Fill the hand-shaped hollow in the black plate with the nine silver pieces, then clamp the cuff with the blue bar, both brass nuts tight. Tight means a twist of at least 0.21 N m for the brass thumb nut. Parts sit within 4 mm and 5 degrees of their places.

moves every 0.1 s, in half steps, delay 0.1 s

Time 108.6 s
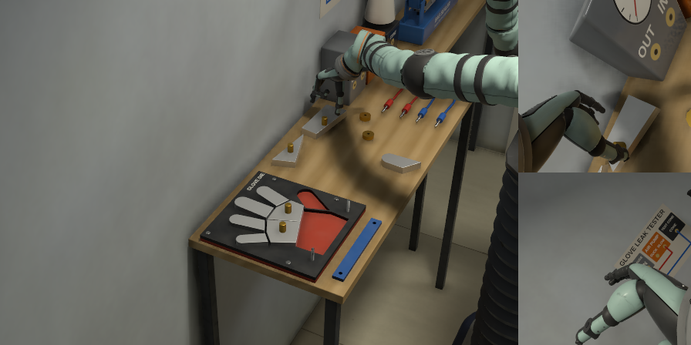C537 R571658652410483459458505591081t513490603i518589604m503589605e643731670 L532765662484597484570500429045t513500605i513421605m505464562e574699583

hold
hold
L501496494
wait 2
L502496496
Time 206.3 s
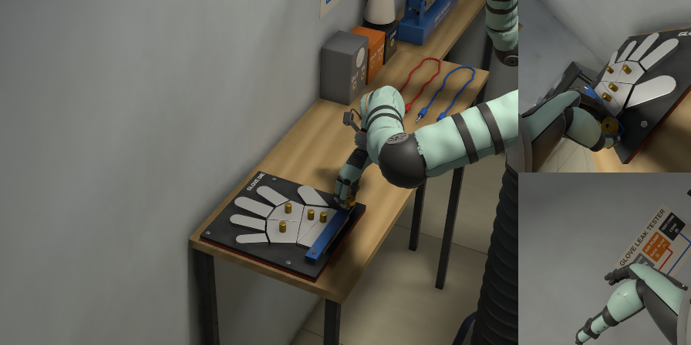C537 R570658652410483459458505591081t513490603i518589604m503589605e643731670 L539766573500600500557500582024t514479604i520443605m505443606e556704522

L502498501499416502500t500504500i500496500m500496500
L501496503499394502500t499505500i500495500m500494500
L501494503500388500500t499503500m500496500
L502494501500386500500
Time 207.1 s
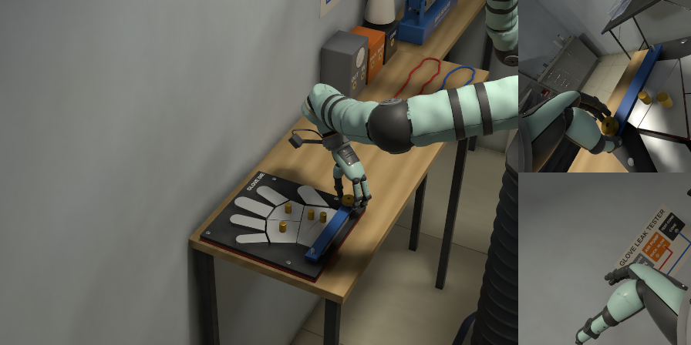C537 R571658652410483459458505591081t513490603i518589604m503589605e643732670 L539767574500600499429500570035t513484604i520437605m505437606e552694533

L501498498502386501500
L501498498501386498500
L501496498503388499500
L503496497502388501500
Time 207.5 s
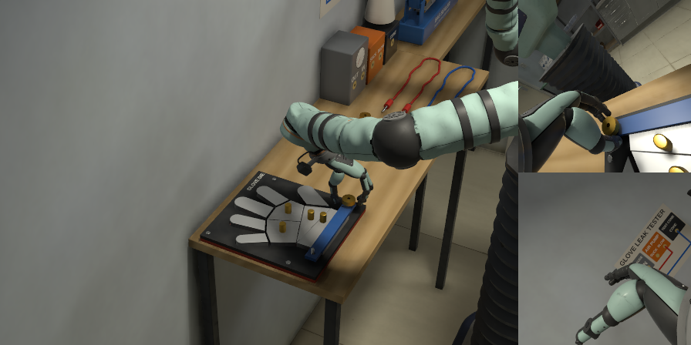C537 R571658652410483459458505591081t513490603i518589604m503589605e643732670 L539767574500600499400500491035t513484604i520437605m505437606e553694520

L503496497502386501500e525484410
L503498499502386501500
L503498499502388501500
L503496499502404501500
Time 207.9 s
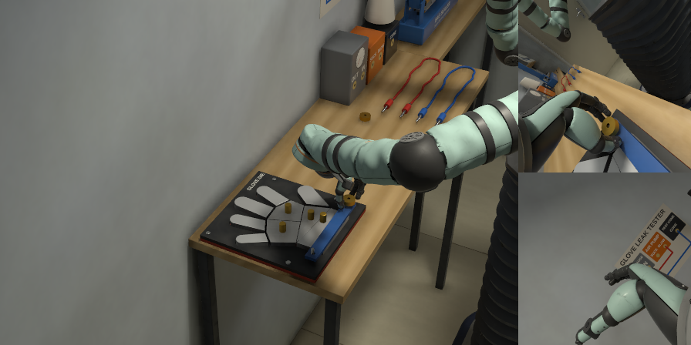C537 R571658652410483459458504591081t513490603i518589604m503589605e643731670 L538767574500600499442499418035t513484604i520437605m505437606e558691502

L504496500502426501500e508460473
L504498500501436503500
L503496499501440503500
L506494501502446501500e503484493
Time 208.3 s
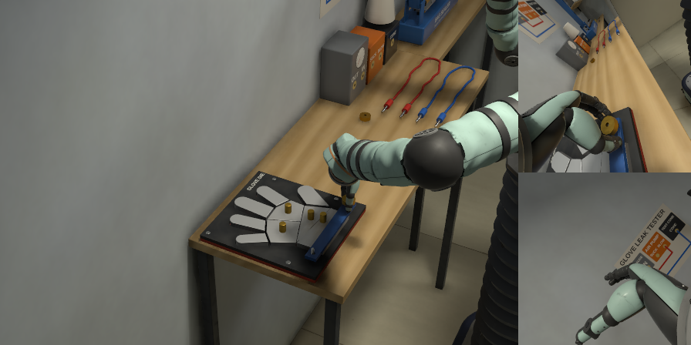C537 R570658652410483459458505591081t513490603i518589604m503589605e643732670 L538767573500600499501499400035t513484604i520437605m505437606e560682495

L509496504503448499500e517530477
L505496502500446500500e525556469
L501496498499446502500e528564473
L500498500499430502500
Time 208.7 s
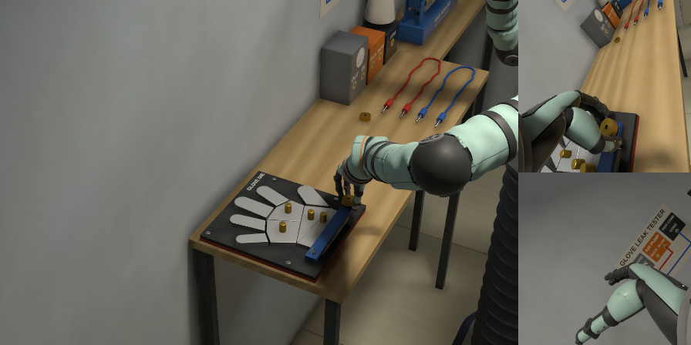C537 R571658652410483459458504591081t513490603i518589604m503589605e643731670 L539767574501600500541499409035t513484604i520437605m505437606e563686490

L500498500499406502500t500499500m500501499
L499496502501420503500t500494500i500505500m500506499
L499494502500462504500
L503496499499494502500t500495500i500505500
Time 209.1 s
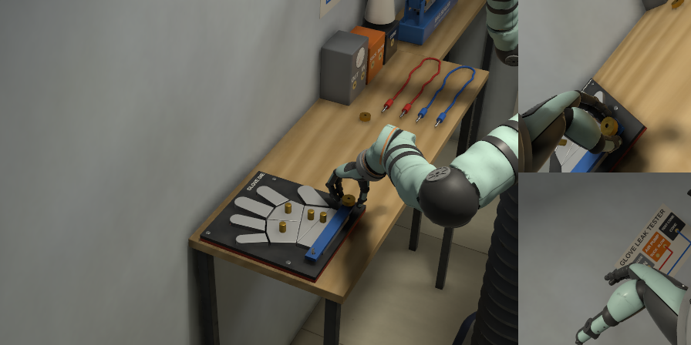C537 R570658652410484459458505591081t513490603i518589604m503589605e644731670 L539766574501600501584500445032t513483604i520438605m505439605e567699490

L503498499499504502500t500501500i500505500m500504500
L503498499499510502500i500505500m500504500
L502498501500516500500i500505500m500499500
L503498499498542499500t500496500i499501500m500501500
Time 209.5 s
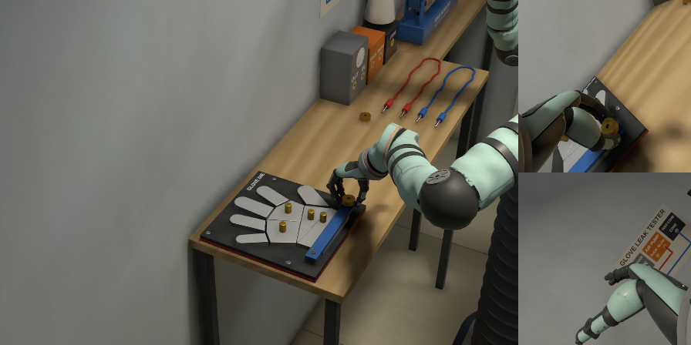C537 R570658652410483459458504591081t513490603i518589604m503589605e643731670 L539766573500600501584501445025t513481605i521444605m505443605e567699490

L505500498498578499500t501491498i499503499m500503499
L504498500501592498500t501486497i499506498m500506498
L503494499501580498500i499507498m500507498
L500494500502568501500t501488497i499508498m500508498
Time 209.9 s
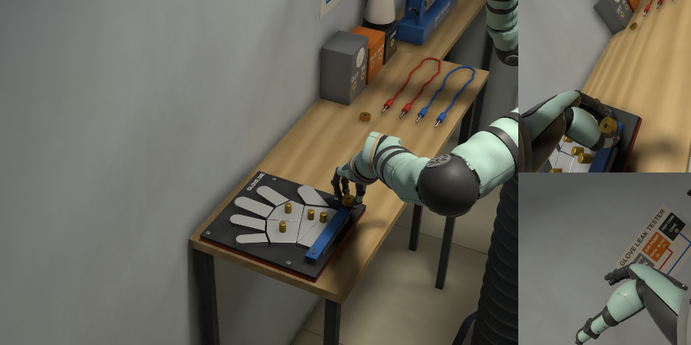C537 R571658652410483459458504591081t513490603i518589604m503589605e643731670 L539767573501600499548499412021t513478604i520445605m505443605e565690489

L500494500500566500500
L500494500500578500500t500488497e492526518
L502496501500592500500t498488497
L502494501501602498500
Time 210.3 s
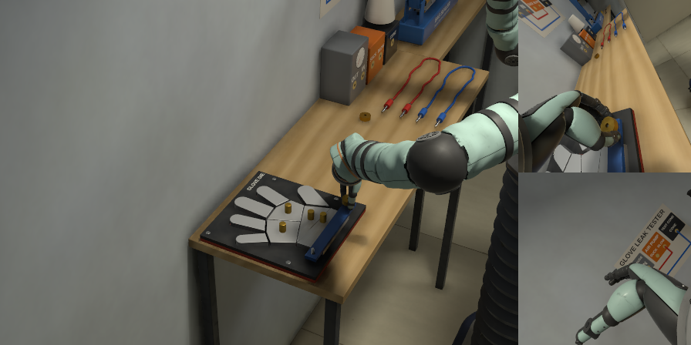C537 R571658652410483459458505591081t513490603i518589604m503589605e643731670 L539767573500600499495499400020t515477604i521445606m505444605e561686493

L502494501501610498500
L501496503501614498500
L503494503501614498500
L503494503500614500500
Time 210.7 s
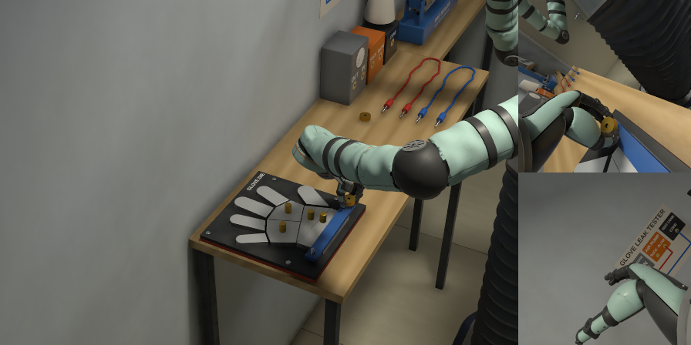C537 R570658652410484460458505591081t513490603i518589604m503589605e643731670 L539767573500600500425500434020t513477604i521445606m505444606e557695505

L503496503499616502500e479502596
L504494502497614501500
L504494502497614501500
L503496503497616501500
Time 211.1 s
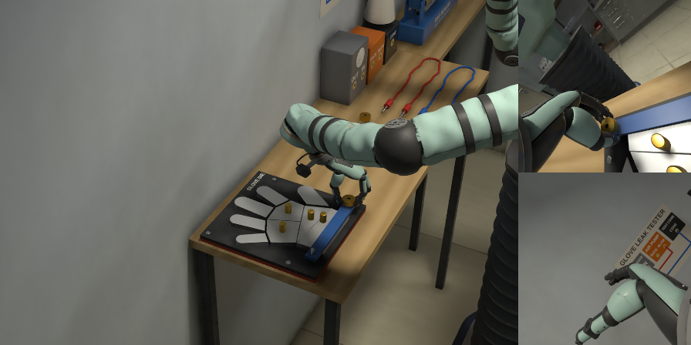C537 R570658652410484460458505591081t513490603i518589604m503589605e643731670 L539767573500600501401500514020t513478604i521445605m505444605e553697523

L504494502499616502500e496494547
L504494502499614502500
L504496502497614501500
L504496502498614499500
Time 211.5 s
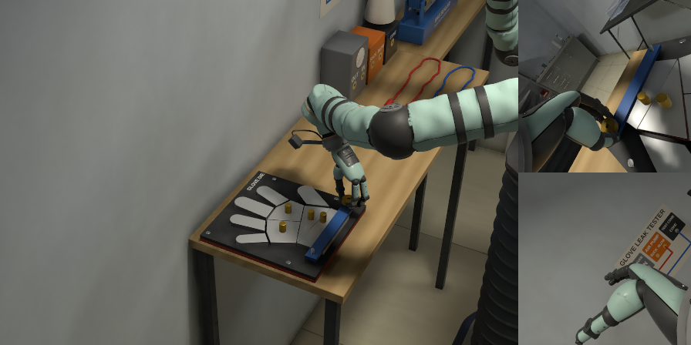C537 R570658652410483459458505591081t513490603i518589604m503589605e643731670 L538767573500600500446500584020t513478605i521445605m505445605e552696532

L504496502500614500500
L504496502500614500500
L504496502499612502500
L504494500499580502500
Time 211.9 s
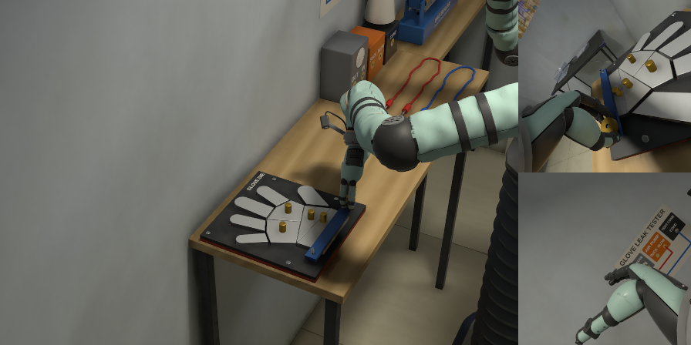C537 R571658652410483459458505591081t513490603i518589604m503589605e643731670 L538767573501600500528500596020t513478604i521445606m505444605e554701527

L504494500501534503500
hold
L502494501500502500500
hold
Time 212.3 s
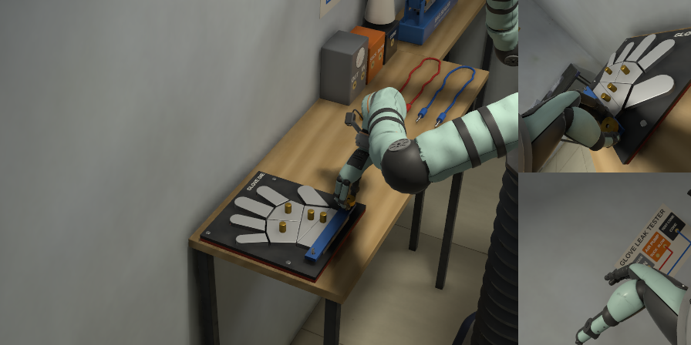C537 R570658652410484459458505591081t513490603i518589604m503589605e643731670 L538767573500600500560500580020t513478605i521445606m505445605e557706521

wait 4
L504494500
hold
hold
Lt499492498i499504499m500505498
L504494500500498500500t500498500i500501500m500501500
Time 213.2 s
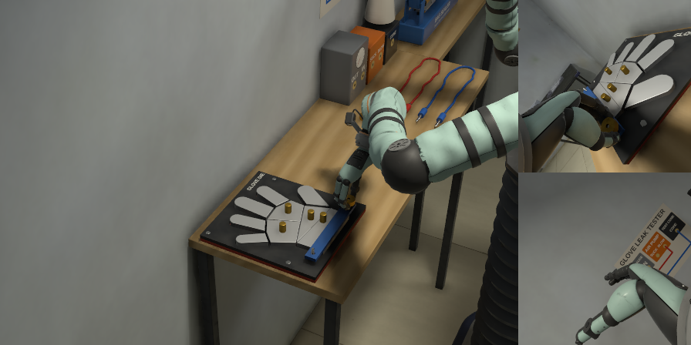C537 R570658652410484459458505591081t513490603i518589604m503589605e643731670 L538767573500600500561500580020t513478605i521445606m505444605e557706520

L504494500500494500500t500501500i500499500m500499500
L502496501500482500500t500501500i500499500m500499500
L502498501500446500500t500502500i500498500m500498500
L504496502500408500500t500502500i500498500m500498500
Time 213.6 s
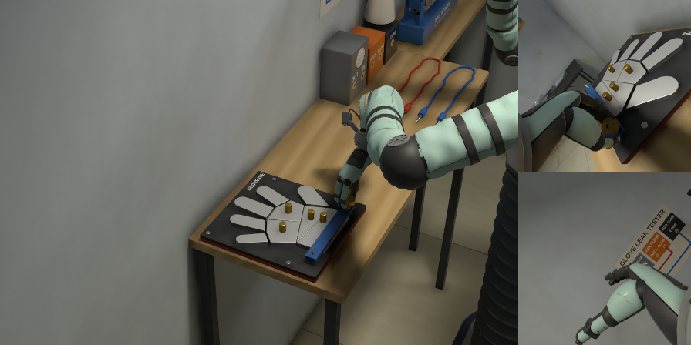C537 R571658652410483459458504591081t513490603i518589604m503589605e643731670 L539767573500600500550500586024t513480605i521443606m505443606e556705522

L502496501500390500500t500506500i499493500m500494500
L500496500500386500500t500505499i499494499
L503496499500386500500i499496499
L503494499500386500500t500501500
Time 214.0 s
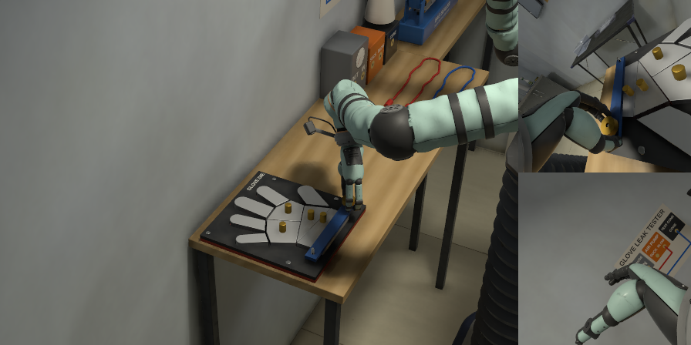C537 R570658652410483460458505591081t513490603i518589604m503589605e643731670 L539767574499600500471500596035t513485604i520437605m505437606e553697532

L503494499501388498500
L501496498501388498500
L501498498500386500500t500499500
L501498498500386500500
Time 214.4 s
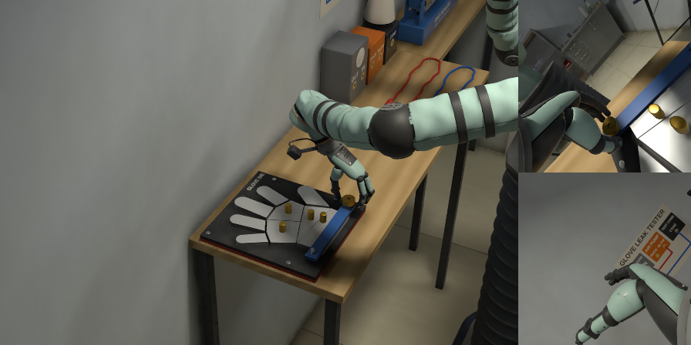C537 R571658652410483459458505591081t513490603i518589604m503589605e643731670 L539766574500600499408500540036t513485605i520437605m505437606e552695530

L503496497502388501500
L503496497502388501500
L502498496502386501500
L501498498502386501500
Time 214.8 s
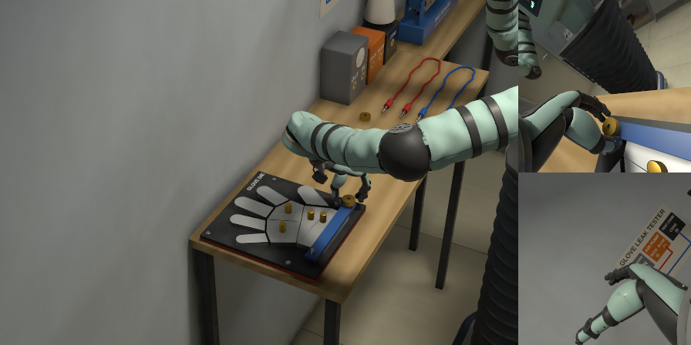C537 R570658652410483459458504591081t513490603i518589604m503589605e643731670 L539766574500600499410500456035t513485604i520437605m505437606e554695515

L503498499502388501500
L503496499504390502500e526468428
L503496499504406502500
L504496500501422503500
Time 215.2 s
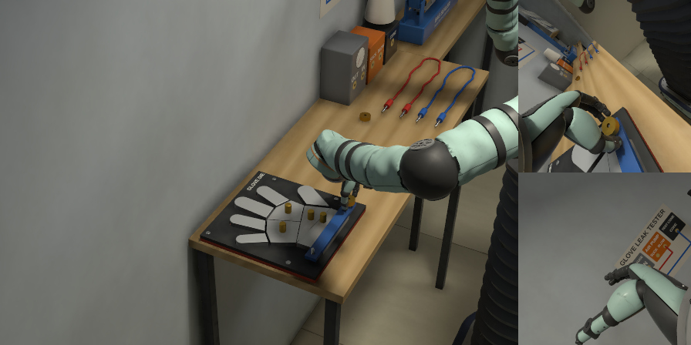C537 R571658652410483459458504591081t513490603i518589604m503589605e643731670 L538767573501600499473499404035t513485604i520437605m505437606e560690497

L504496500501428503500e499452493
L506496501502434501500e501468494
L508496501503440499500e514514480
L507496503502442501500e527556470
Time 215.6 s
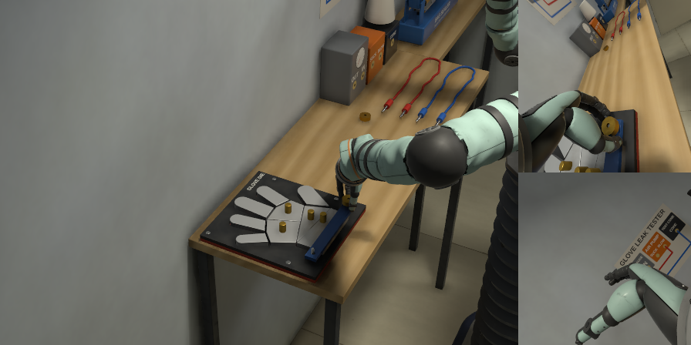C537 R570658652410483459458505591081t513490603i518589604m503589605e643732670 L539767573501600499525499403035t513485604i520437605m505437606e561682493

L503496499501436503500e529566474
L501496498499416502500
L500498500499404502500t500498500i500502500m501504499
L499496502500436504500t500495500i500504500m501506499
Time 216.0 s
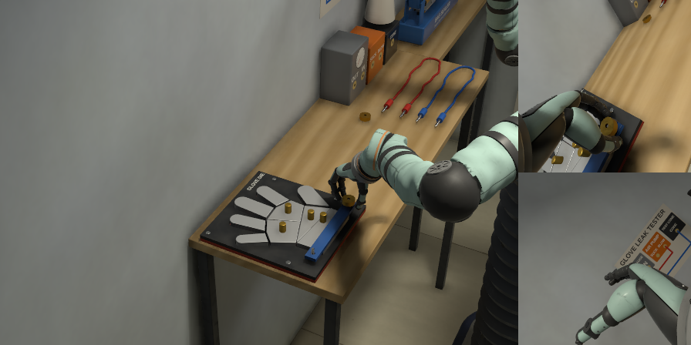C537 R571658652410483459458504591081t513490603i518589604m503589605e643731670 L539767573502600500572499431035t513484604i520437605m505437606e566694488

hold
L503498499499498502500t500496500i500504500m500505500
L503498499500506500500t500496500i500504500m500505500
L503496499500512500500i500504500m500505500
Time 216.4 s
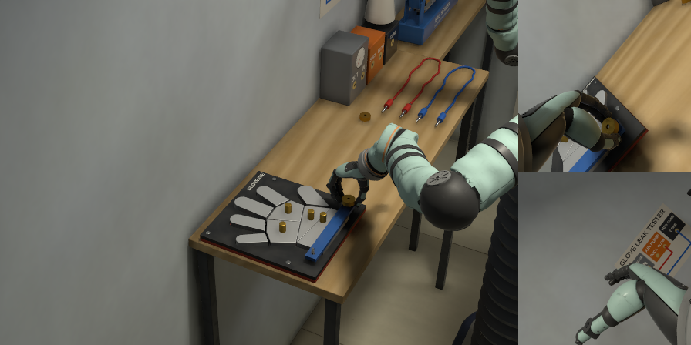C537 R570658652410483459458505591081t513490603i518589604m503589605e643731670 L539767573500600501583500445025t513480605i520441605m506443605e567700489

L503496499500524500500t499501500i500504500m500499500
L504498500498558499500i500504501
L506500501498592499500t500495499i500501500m499504499
L503496499500590500500t501489498i499503499m499508498e472426518
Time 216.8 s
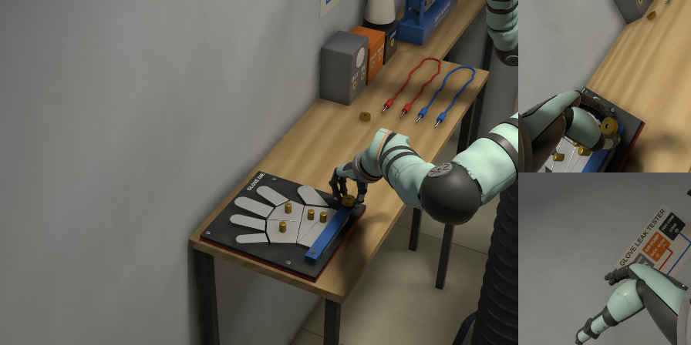C537 R570658652410483459458505591081t513490603i518589604m503589605e643731670 L539767573501600499561499421025t513480605i520444606m506442606e567695488

L500494500503574499500t501485496i499505498m500510497
L498494499500564500500e480472524
L498494499499572502500i499506498m500509497e494522513
L502494501500592500500t498488497i499507498
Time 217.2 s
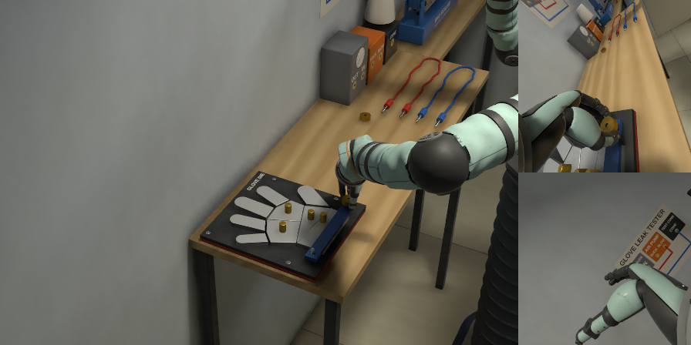C537 R571658652410483459458505591081t513490603i518589604m503589605e643731670 L538767573499600499509499400021t515477604i520443605m506444606e562684492

L502494501502606496500
L501494503502612496500t497488497
L503494503501614498500
L503494503500616500500
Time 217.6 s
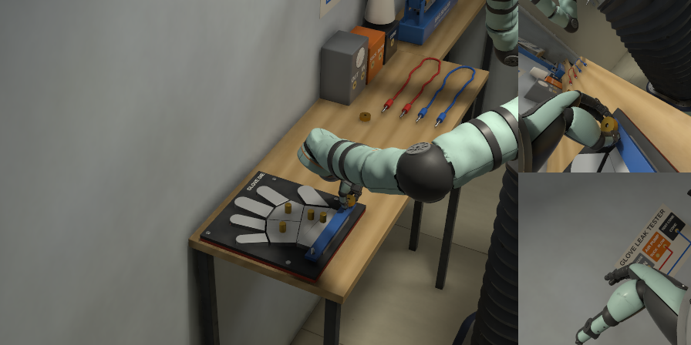C537 R570658652410484459458505591081t513490603i518589604m503589605e643731670 L538767573500600500435500424021t514477604i520444605m505444606e559694500

L504494502500616500500e472510597
L504494502498614499500
L503494503497614501500
L504494502499614502500
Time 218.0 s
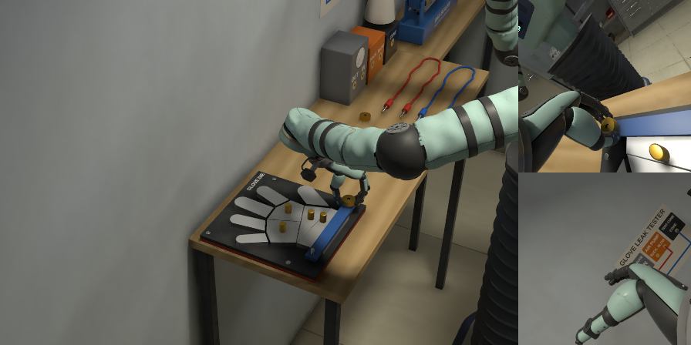C537 R570658652410484460458505591081t513490603i518589604m503589605e643732670 L538767573501600501400501499021t513478605i520445605m505444606e554697518

L504494502499616502500
L504494502497616501500e496490553
L504494502497614501500
L504494502499614502500t498486496i499505499
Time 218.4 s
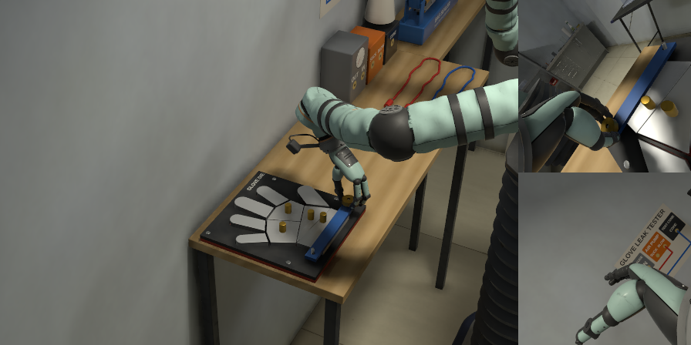C537 R570658652410483459458505591081t513490603i518589604m503589605e643731670 L538767573500600500434500575021t513478605i520445605m505444606e552696531

L504494502499614502500
L504494502499614502500
L504496500499614502500
L504496500499616502500
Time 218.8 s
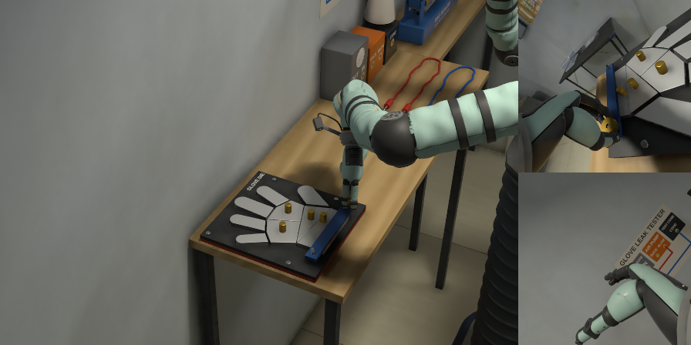C537 R570658652410483459458505591081t513490603i518589604m503589605e643731670 L538767573500600500514500599021t513478605i520445605m505444606e553699530

L504494500499592502500
L504494500499546502500
hold
L502494501
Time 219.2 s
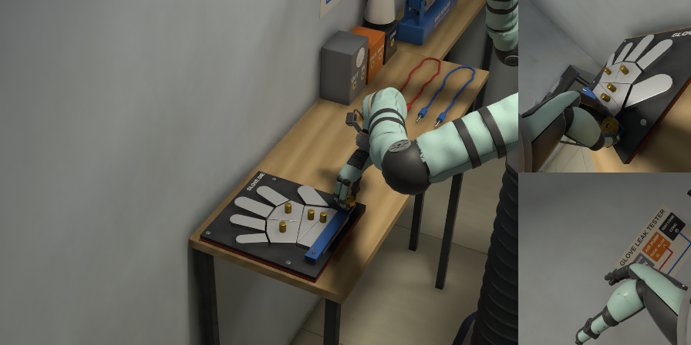C537 R570658652410483459458504591081t513490603i518589604m503589605e643731670 L539767573500600500562500578021t513478605i520444605m505444606e557706520

hold
Lt499492498i499503499m500505498
Lt500499500i500501500m500501500
L503496499500498500500t500501500i500499500m500499500
L504496500500492500500t500501500i500498500m500498500
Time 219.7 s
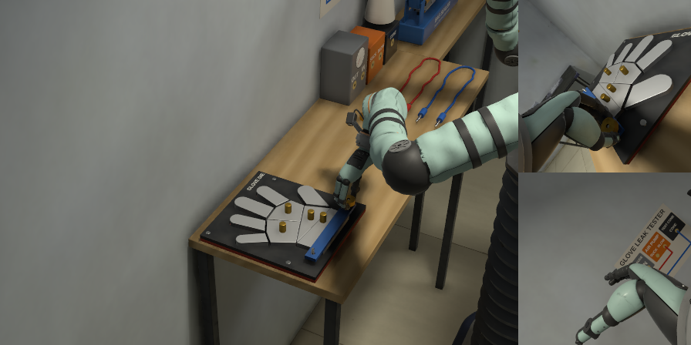C537 R570658652410483459458505591081t513490603i518589604m503589605e643731670 L538767573500600500562500578022t513478605i520444605m505444606e557707520

L504496502500470500500t500502500i500497500m500498500
L502498501500428500500t500502500i500497500m500497500
L502498501500396500500t500506500i500494500m500494500
L502496501500386500500t500504500i500496500
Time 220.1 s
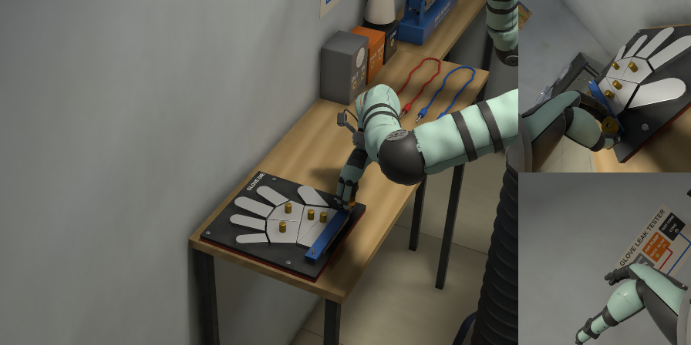C537 R571658652410483459458504591081t513490603i518589604m503589605e643731670 L539767573500600500538500592027t513480605i520441606m505441606e555703525

L502494501500384500500m500496500
L501494498500384500500e497488516
L501494498500384500500
L503496499500386500500
